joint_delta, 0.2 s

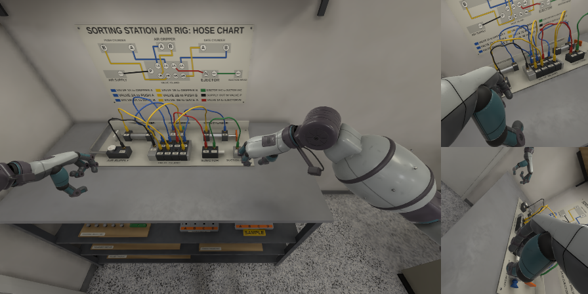R joints 40 51 -34 131 67 -69 -31, 523 -123 191, 36 0 -93, 13 99 5, 23, tips 21 36 153, 33 80 155, 9 80 155. L joints 39 103 -59 126 63 -20 49, 468 456 152, 5 -27 -96, -100 -1 -5, 35, tips 23 -20 140, 23 -96 141, 9 -55 93. Torso joints 562. Base. Head 0 45. Camera 118 0 665, 71 0 -71, 0 -100 0

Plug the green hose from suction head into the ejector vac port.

R481561528522552497464501t500500500i500500500m500500500 L498498500498500498499500t500500500i500500500m500500500 B500500500
